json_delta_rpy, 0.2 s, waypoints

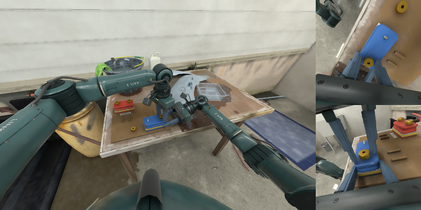R 477 -57 30, -23 92 -33, 97 24 0, 55. L 472 -42 71, 0 -2 -100, 84 54 -1, 34. Base. Camera 114 -5 435, 77 -4 -64, -5 -100 0

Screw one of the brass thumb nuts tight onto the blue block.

{"right": {"position": {"x": 0.0, "y": 0.4, "z": 0.0}, "rotation": {"roll": 0.1, "pitch": 0.0, "yaw": 0.0}, "grip": 0.36}, "left": {"position": {"x": -0.5, "y": 0.5, "z": -1.1}, "rotation": {"roll": 0.3, "pitch": 0.3, "yaw": 3.1}}, "base": {"forward": -0.2, "left": 0.0, "turn_left": 0.0}}
